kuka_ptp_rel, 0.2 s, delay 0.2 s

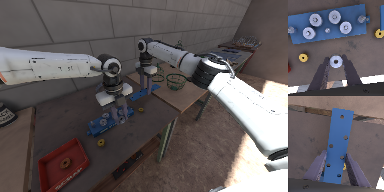R joints 95 17 -85 43 88 -98 -85, 627 -204 959, 0 0 -100, -94 -35 0, 50. L joints 112 4 -110 79 -64 77 89, 465 -23 940, 0 0 -100, 35 -94 0, 33. Torso joints 325. Base. Camera 152 -29 1307, 75 -26 -61, -33 -94 0

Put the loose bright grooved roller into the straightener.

R: GRIP(40.4)
L: PTP_REL {A1 -1.39, A2 0.13, A3 -0.27, A4 -4.92, A5 -0.29, A6 1.18, A7 -4.55}
L: GRIP(23.8)
